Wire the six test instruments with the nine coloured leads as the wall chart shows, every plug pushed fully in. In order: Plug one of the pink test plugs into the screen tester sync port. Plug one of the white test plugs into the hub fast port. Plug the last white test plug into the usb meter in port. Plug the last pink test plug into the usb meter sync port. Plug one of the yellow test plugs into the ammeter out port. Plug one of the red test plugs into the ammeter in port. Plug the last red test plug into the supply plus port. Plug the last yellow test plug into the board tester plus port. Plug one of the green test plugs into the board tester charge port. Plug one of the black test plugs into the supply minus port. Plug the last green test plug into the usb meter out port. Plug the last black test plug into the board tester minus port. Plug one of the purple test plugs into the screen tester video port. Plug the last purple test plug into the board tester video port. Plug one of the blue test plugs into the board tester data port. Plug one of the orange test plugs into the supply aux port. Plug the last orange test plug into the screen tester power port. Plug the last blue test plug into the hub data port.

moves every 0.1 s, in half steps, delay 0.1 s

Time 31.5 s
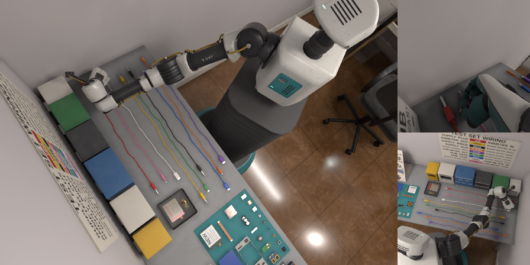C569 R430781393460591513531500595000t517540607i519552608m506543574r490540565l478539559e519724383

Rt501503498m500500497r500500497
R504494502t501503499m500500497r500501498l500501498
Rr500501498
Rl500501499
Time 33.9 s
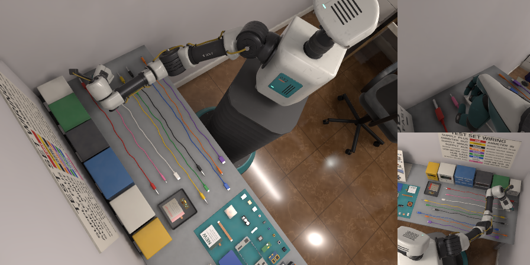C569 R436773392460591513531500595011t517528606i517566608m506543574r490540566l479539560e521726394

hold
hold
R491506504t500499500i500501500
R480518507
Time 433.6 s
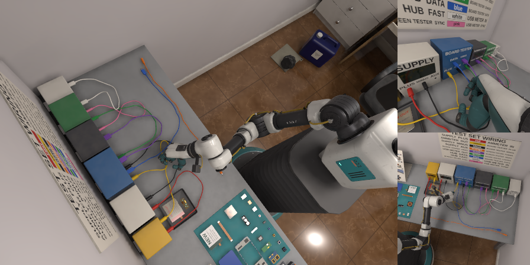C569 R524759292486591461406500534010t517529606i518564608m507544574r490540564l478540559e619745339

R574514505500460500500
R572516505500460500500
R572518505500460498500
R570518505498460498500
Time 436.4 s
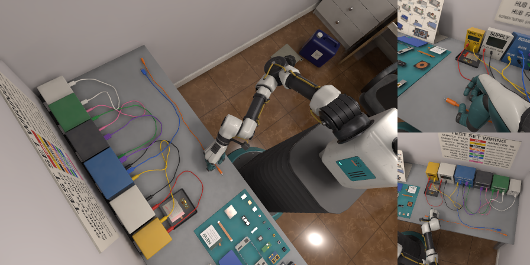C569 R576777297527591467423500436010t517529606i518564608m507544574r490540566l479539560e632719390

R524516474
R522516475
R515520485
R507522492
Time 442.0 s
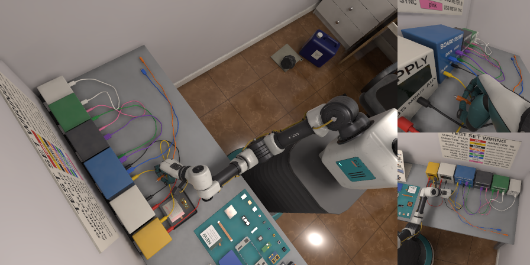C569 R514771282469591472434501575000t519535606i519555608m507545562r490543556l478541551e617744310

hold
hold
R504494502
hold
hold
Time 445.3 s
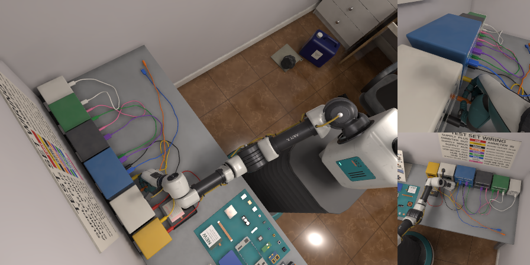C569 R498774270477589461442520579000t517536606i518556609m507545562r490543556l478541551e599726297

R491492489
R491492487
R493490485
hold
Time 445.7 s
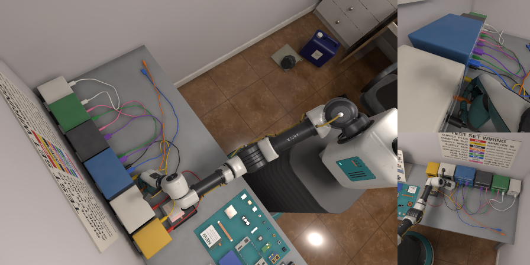C569 R497775270477589460442520579000t517536606i518556609m507545562r490543556l478541551e599725297

hold
R500492494t504513493i503486491
R502492498t501505498i501495497
R502494500t500499500i500501500
Rt500496501i500503500
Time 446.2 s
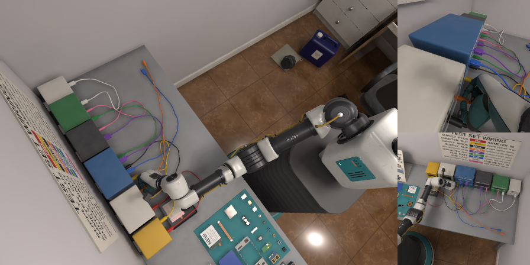C569 R497775270477589460442520579000t517536606i518556609m507545562r490543556l478541551e599725297

R502496500t500494501i499505500
hold
R504496502t500500499i499504499m500499502r500499501l500499501
Rt501501499m500499506r500500503l501498503
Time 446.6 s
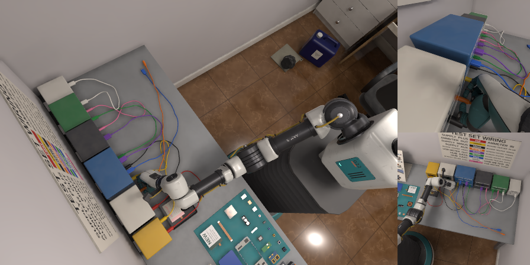C569 R496774269477589460442520579007t516531607i518561609m507545562r490543556l478541551e599726297

Rm500500507r500499504l500498505
Rm500500506r500498507
Ri500499500m499500506l500500502
R508480507502500502500r500499504l501500502
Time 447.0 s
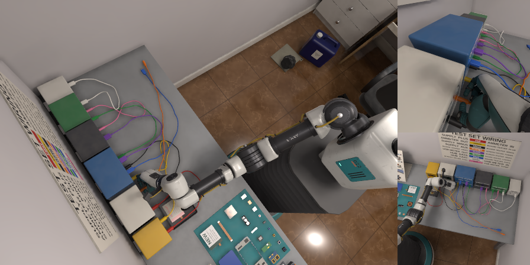C569 R497774270477589460442520579006t517532606i518563608m507544569r490541561l478539555e599726297

R517452517508500505500r500500502
R526426532513500509500r500500502l500500502
R529412548521502516500m500500501l500500502
R523420568523510516500
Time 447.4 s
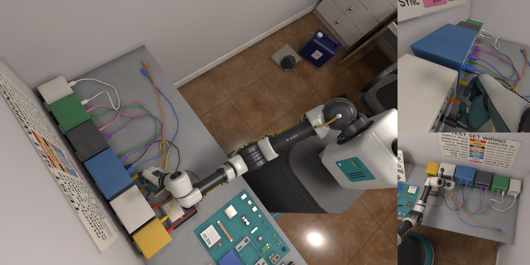C569 R499767273474589464441515579006t517532606i518562608m506544573r490540565l479539558e602730300

R512442587517522511500
R503464602510530505500t500498501i500502500
R496480610506534502500
R496488612502534500500t500498500
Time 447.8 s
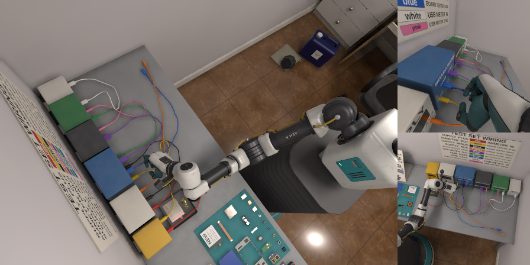C569 R501755290463590478451501587006t517532606i518563608m506544574r490540566l479539559e604734307

R496490610500536500500
R495488596500532500500
R497492572502524500500
R499494546502516500500
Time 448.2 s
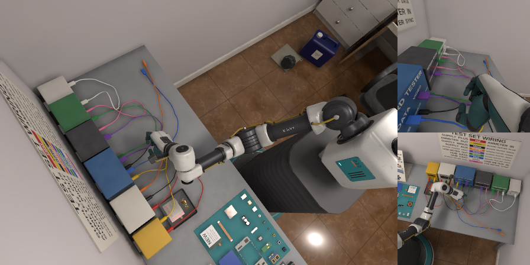C569 R500754312459591488472500596009t517530606i518564608m506544574r490540566l479539559e600733318

R503496520
hold
hold
hold
B500498500
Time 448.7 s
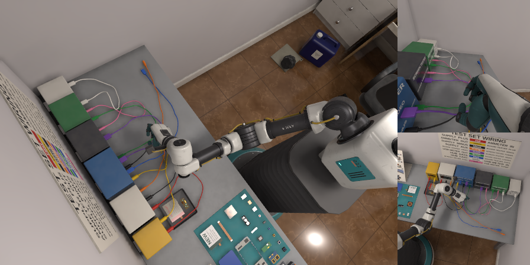C569 R499753318459591492479500598009t517530606i518564608m506544574r490540566l479539559e599732320

B501490502
B501480505
B502470507
B502461508
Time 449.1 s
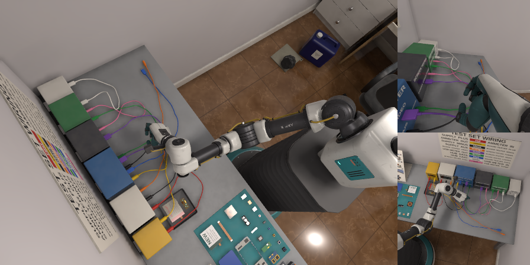C569 R497753319458591492479499598009t517530606i518564608m506544574r490540566l479539559e596732323

B503454509
B503452510
B503451510
B503452510
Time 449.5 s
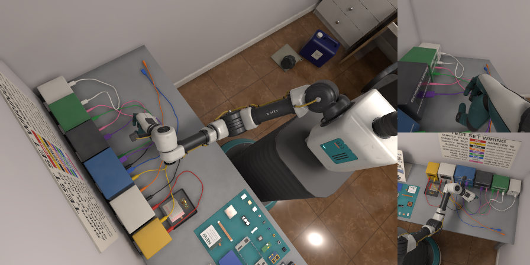C569 R483754329459591490476500597009t517530606i518564608m506544574r490540566l479539559e583732335

B503456510
B502463508
B502471506
B501481504
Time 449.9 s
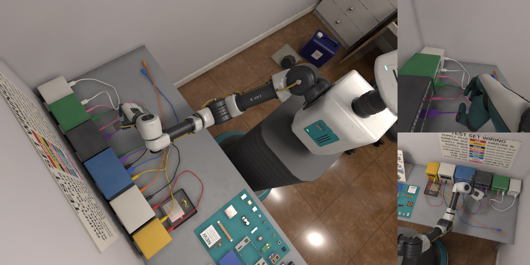C569 R470754338459591489473500596009t517530606i518564608m506544574r490540566l479539559e569732346

B500491502
hold
hold
hold
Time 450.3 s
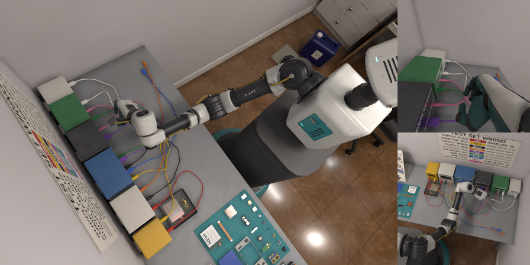C569 R466753340459591489472500596009t517530606i518564608m506544574r490540566l479539559e566733349

hold
hold
hold
hold
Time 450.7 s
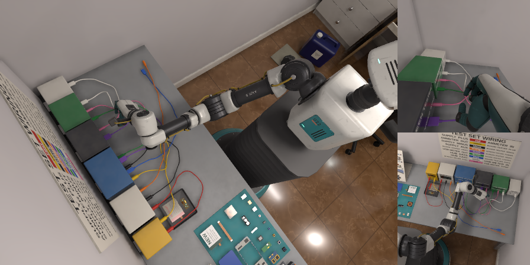C569 R466754340459591489473500596009t517530606i518564608m506544574r490540566l479539559e566732349

hold
hold
hold
R514504532500512500500
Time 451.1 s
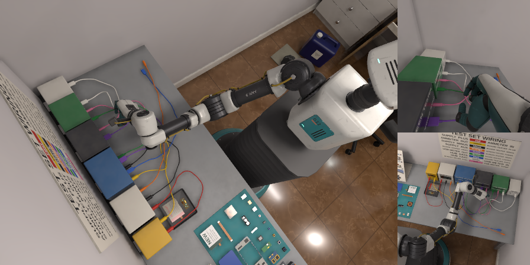C569 R467753340459591489473500596009t517530606i518564608m506544574r490540566l479539559e566732349

R525510566500524500500
R533514592500532500500l500500501
R533514598500534500500
R534516600500536500500
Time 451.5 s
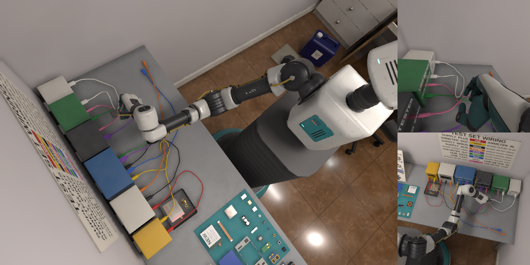C569 R470756351458591494485500599009t517530606i518564608m506544574r490540566l478539559e567734357

R535516598500536500500
R535516596500536500500
R535516598500538500500
R535516598500538500500
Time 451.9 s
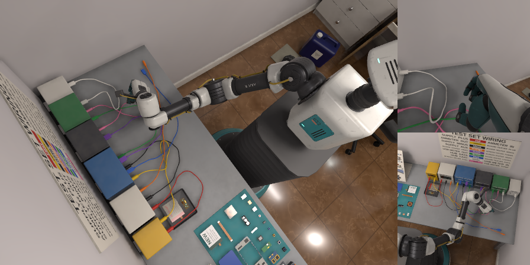C569 R476760371458590504510500600009t517530606i518564608m506544574r490540566l478539560e568734370

R534518600500536498500
R535518598500536498500
R535516598500536500500
R535518598500536500500
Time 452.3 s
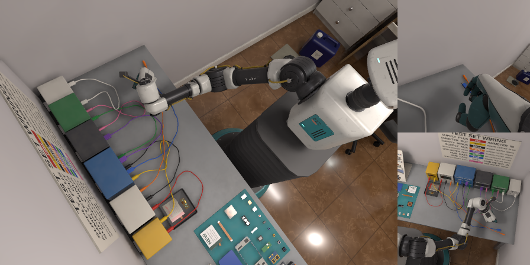C569 R483764391460591514534500594009t517530606i518564608m506544574r490540566l478539560e569731384

R533522596500534500500
R532530589500532500500
R529538581500530500500
R523538564500524498500
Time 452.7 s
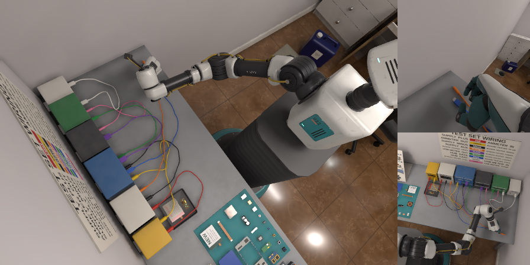C569 R489770410464590523556501583009t517530606i518564608m506544574r490540566l478539560e571726395

R516532545500518498500
R511518522
hold
hold
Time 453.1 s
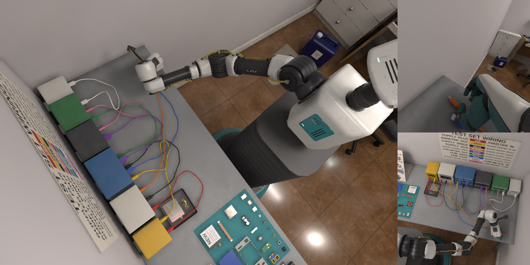C569 R493777421469591528566500575009t517530606i518564608m506544574r490540566l478539560e571725396

hold
hold
R489504507500510502500
R478512515502518502500
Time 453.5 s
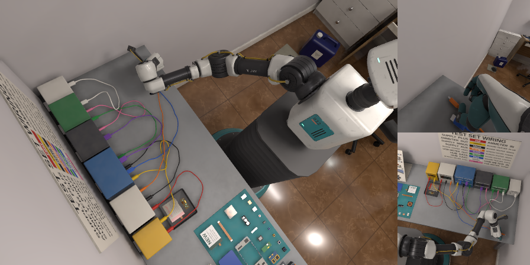C569 R493777421469591528566500575009t517530606i518564608m506544574r490540566l478539560e571726396

R473516516502522500500
R482520510500516500500
R494522501
R505520497
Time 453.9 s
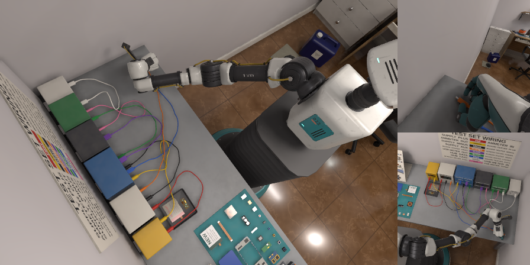C569 R488781424472591531575500566009t517530606i518564608m506544574r490540566l478539560e562724383

R507510495
R507504495
R505504497
R504504499
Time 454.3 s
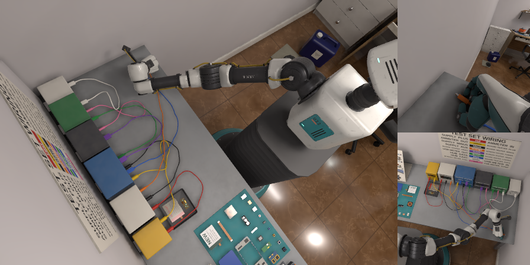C569 R488784423472590532575500566009t518530606i518564608m506544574r490540566l478539560e561724380

hold
hold
Rt500502501i500498501
Rt500504501i500496501
Ri500495500
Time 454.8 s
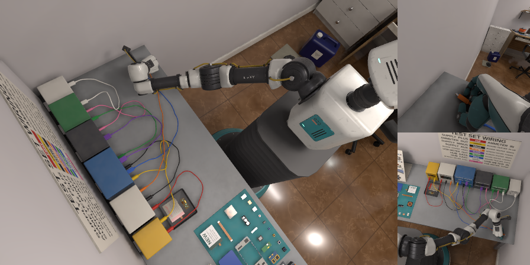C569 R488784423472590532575500566009t518530606i518564607m506544574r490540566l478539560e560724379

Rt499504500i500495500
Ri500495500
Rt499502500i500495500
Rt499497500i500498500
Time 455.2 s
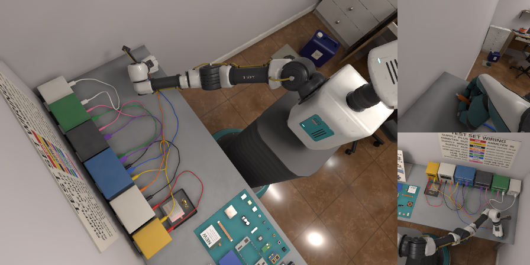C569 R488784423471590532575501566002t518534606i518559608m506544574r490540566l478539560e560724379

Rt500501499i501498499r500500499l501500499
Rt500505497i501495497m500500497r500500497l501500497
Rt501510496i502492496
Rm500500497r500500497l501500497
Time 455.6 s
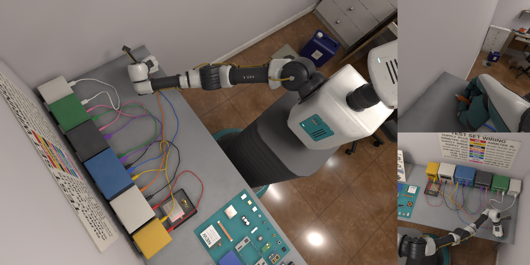C569 R488785423471590532575501566001t518534605i519557607m506544573r490540565l479539559e560724379

R506500499t500509496i501491496m500500497r500500497l501500497
Rm500500497r500500497
Rt501509496m500500497r500500497l500500498
Rm500500497r500500497l500500498
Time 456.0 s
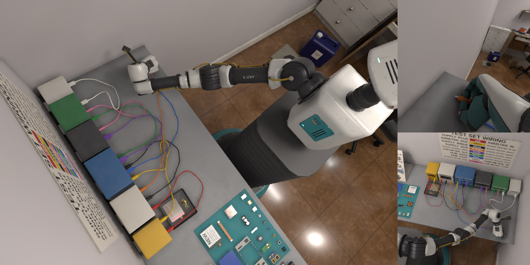C569 R488785423471590532575501566000t518536605i519556607m506544569r490540561l479539555e560724379

hold
R505492497500498500500m500500497r500501498l500501498
R503466492500492500500
R500440486500486500500m500501497
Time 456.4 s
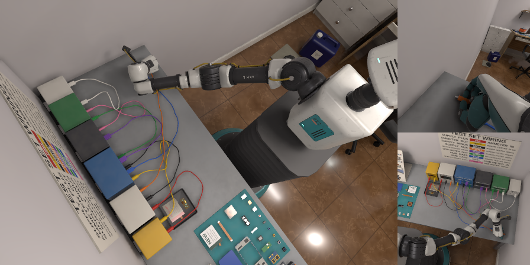C569 R488784423472590532575500566000t518536605i519556607m506544566r490540558l479540553e561724379

R498426471500476500500r499501499l500501499
R497430451500466500500
R497446437500460500500r500501499l500501499
R496464429500458498500r500501499
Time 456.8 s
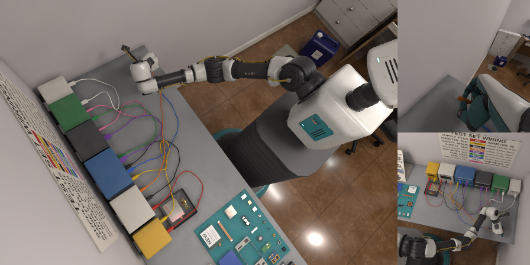C569 R487773417467590527564500577000t518536605i519556607m506545563r490541557l478541551e567725390

R497476425500458498500
R497482423500458500500r500501499
R497484423500460500500t501505498i501494497
R497486421500460500500t501503499i501497498
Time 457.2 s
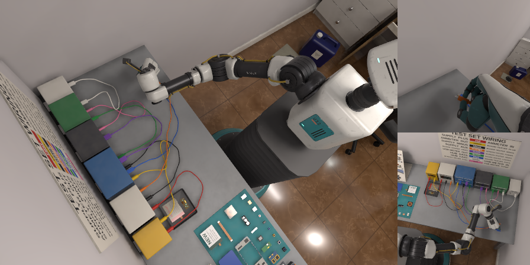C569 R485767402461591517539500592000t518536605i519556607m506545563r490542556l478542551e571728393

R500488415500458500500
R502492415500458500500
R502494411500458502500t501504499i500495498
R503496409500458502500
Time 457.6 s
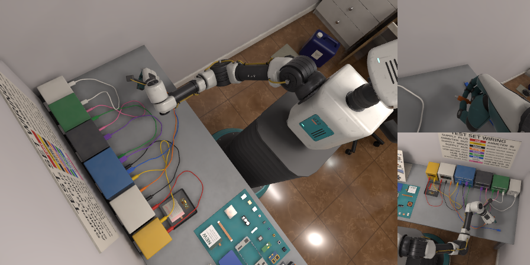C569 R485766386458591506512499599000t518535606i519556607m506545563r490543556l478542551e575733390

R503498406500458500500
R505498406500458500500
R505498406498460500500
R505500408498460500500
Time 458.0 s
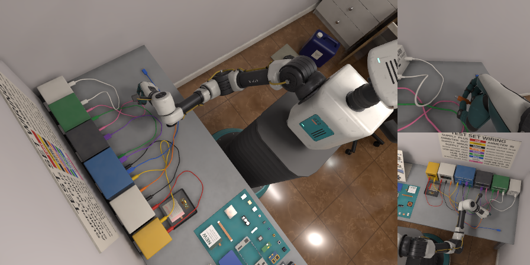C569 R485766367458591494483499599000t518535606i519556608m506545563r490543556l478542551e579740382

R503500406500458500500
R501500405500458502500
R493506404500460502500
R481514404500460500500t501505498
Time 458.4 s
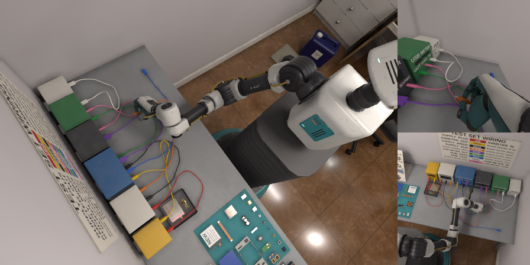C569 R485766348462591482456500590000t518535606i519556608m506545563r490543556l478542551e583744372

R474518413500466500500
R473516434500474502500t501506497i501494497
R482510459498484502500t501507497
Rt502508496i502492495
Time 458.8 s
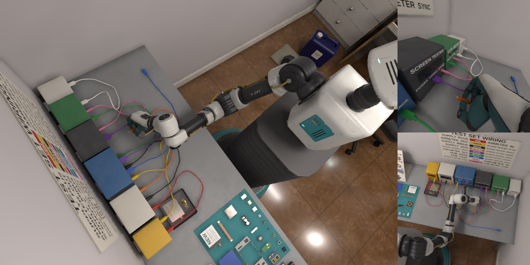C569 R481770330467591474436499577000t518535606i519556608m506545563r490543556l478542551e583745360

hold
Rt501505498i501495497
Rt501504499
hold
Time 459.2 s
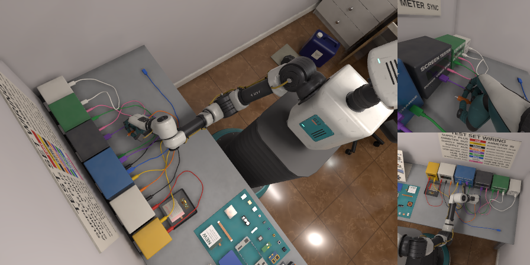C569 R480771328468591472434500575000t518536606i519556608m506545563r490543556l478542551e582745359

hold
Rt501505498i501496498
R497500495504502503500
R482504483513508510500
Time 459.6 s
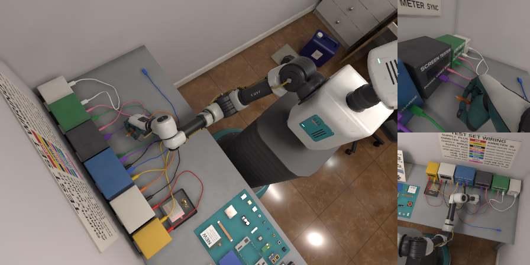C569 R480771328468590472434500575000t518535606i519556608m506545563r490543556l478542551e582745359

R470510469520512517500
R461512460525514520500i500495497
R461512460524514518500t501506497i500494496
R461510464516510512500t501507497i501493496
